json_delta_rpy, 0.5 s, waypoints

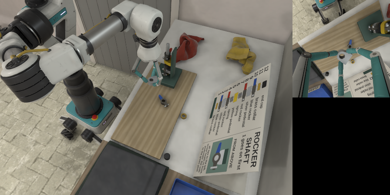R 522 16 206, 0 0 -100, 78 63 0, 31, tips 0 -18 197, 22 11 199, -21 10 199. Camera 843 -463 937, -33 45 -83, 85 53 -5

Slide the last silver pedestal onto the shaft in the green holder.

{"arm": {"position": {"x": -26.6, "y": 185.6, "z": 73.4}, "rotation": {"roll": 0.1, "pitch": 0.3, "yaw": -29.8}, "grip": 0.09, "thumb": {"thumb_x": 0.0, "thumb_y": 3.1, "thumb_z": -1.0}, "index": {"index_x": -20.1, "index_y": -3.8, "index_z": -6.0}, "middle": {"middle_x": 18.9, "middle_y": -4.0, "middle_z": -5.0}}}
